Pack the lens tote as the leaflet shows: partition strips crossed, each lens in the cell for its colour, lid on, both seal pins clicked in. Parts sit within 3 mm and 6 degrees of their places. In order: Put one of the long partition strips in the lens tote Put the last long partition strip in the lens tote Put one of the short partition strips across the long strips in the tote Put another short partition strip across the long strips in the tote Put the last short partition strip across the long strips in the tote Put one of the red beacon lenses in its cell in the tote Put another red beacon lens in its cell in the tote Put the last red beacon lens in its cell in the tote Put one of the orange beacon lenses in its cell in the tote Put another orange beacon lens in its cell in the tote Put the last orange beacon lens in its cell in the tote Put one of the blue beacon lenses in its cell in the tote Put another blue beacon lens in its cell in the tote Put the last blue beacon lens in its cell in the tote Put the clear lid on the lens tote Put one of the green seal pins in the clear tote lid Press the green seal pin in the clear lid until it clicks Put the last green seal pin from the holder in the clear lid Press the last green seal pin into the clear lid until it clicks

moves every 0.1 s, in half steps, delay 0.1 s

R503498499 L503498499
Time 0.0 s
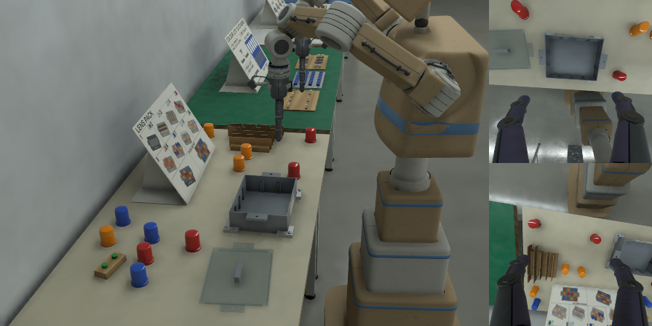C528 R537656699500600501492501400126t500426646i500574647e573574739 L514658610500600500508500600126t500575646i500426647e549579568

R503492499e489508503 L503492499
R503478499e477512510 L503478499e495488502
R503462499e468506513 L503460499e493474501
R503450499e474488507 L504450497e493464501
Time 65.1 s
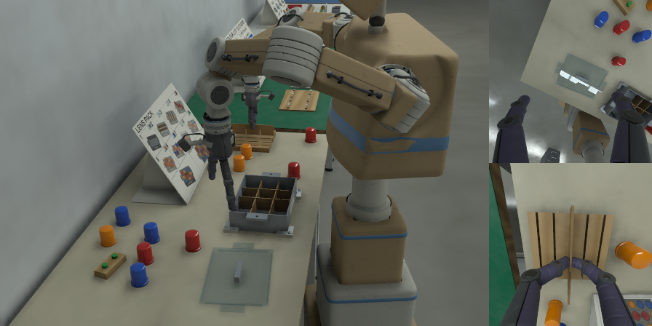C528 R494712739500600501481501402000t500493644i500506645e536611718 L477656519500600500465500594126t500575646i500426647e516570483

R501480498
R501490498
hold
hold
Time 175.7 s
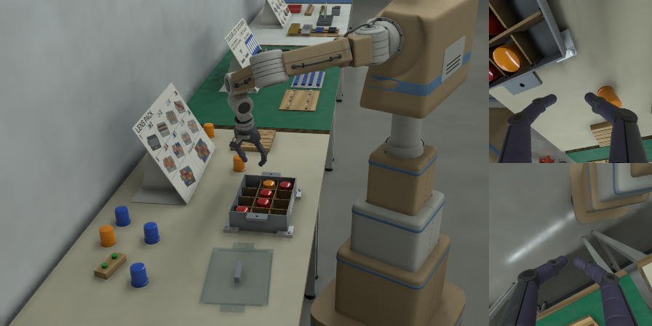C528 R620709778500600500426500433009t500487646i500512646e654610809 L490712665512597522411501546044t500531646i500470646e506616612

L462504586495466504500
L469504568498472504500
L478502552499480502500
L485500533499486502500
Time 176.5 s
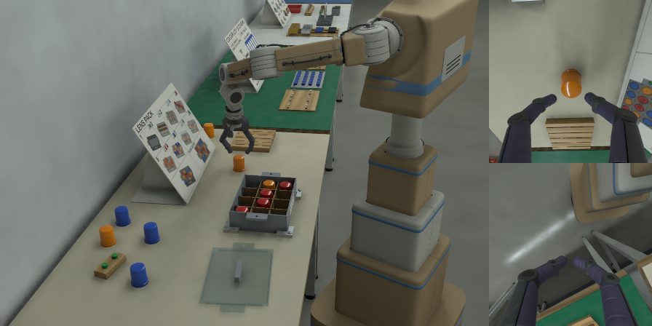C528 R620709778500600499426500433009t500487646i500512646e654610809 L481714686505598520402501519044t500531646i500470646e507619632

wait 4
L502496496
L503496495
hold
hold
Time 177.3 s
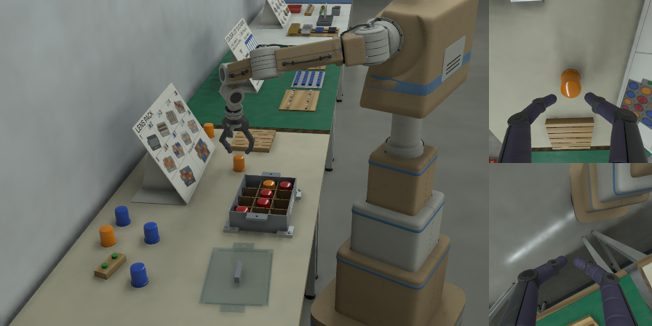C528 R620709778500600499426500433009t500487646i500512646e654610809 L481714685504598520402500519044t500531646i500470646e507619632

hold
L501516498t500502500i500498500
L501532498
L502530496501500503500
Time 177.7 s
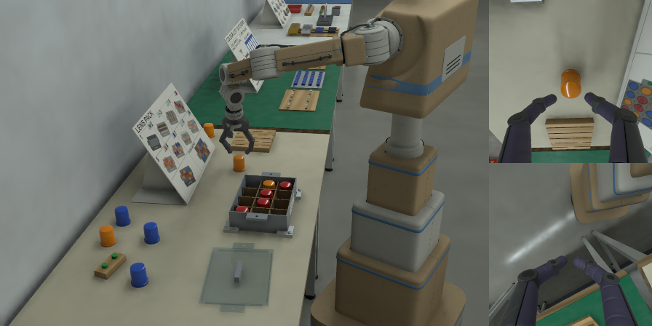C528 R620709778500600499426500433009t500487646i500512646e654610809 L481716685504598520402501519045t500531646i500470646e507621633

L502518496
hold
hold
hold
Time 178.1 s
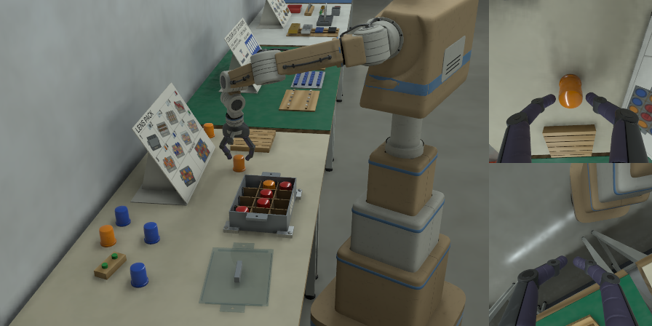C528 R620709778500600499426500433009t500487646i500512646e654610809 L481720685503598520402499519048t500533646i500468646e508623633

Lt500495500i500505500
L503498499
Lt500495500
Lt500495500i500504500
Lt500495500i500504500
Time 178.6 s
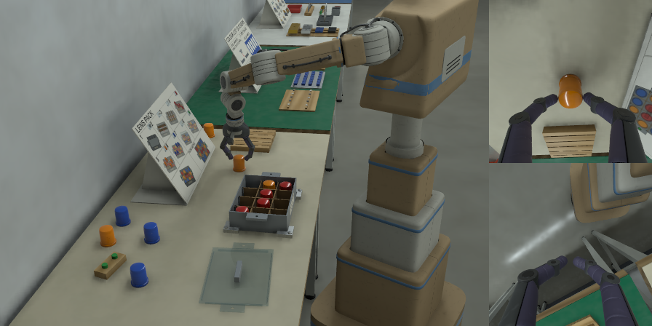C528 R620709778500600499426500433009t500487646i500512646e654610809 L481720685503598520402499519038t500527646i500473646e508623633

Lt500498500i500502500
Lt500499499
hold
hold
hold
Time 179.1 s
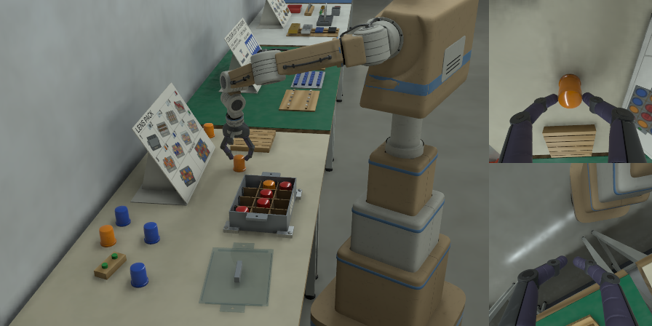C528 R620709778500600499426500433009t500487646i500512646e654610809 L481720685503598520402499519038t500527646i500473647e508623633

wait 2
L501494498
L501484498
L503472499
L504462497
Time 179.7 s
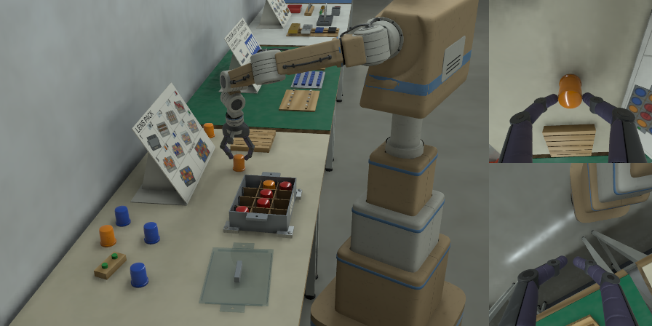C528 R620709778500600499426500433009t500487646i500512646e654610809 L480718685503598521402499519038t500527646i500473647e507621632

L504458497
L502468496
L501480498
hold
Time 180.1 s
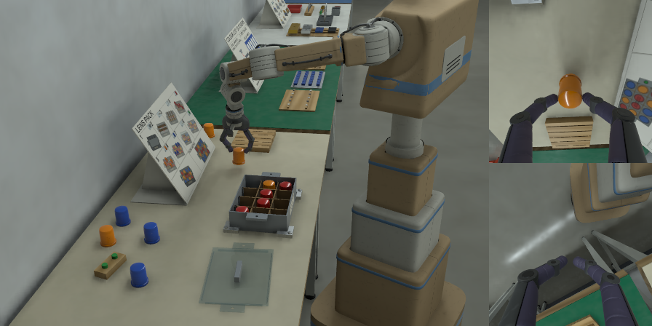C528 R620709778500600499426500433009t500487646i500512646e654610809 L481712685503598521402499519038t500527646i500473647e506618630

hold
hold
L505472487498496499500e497476492
L506448471498490499500e495464466
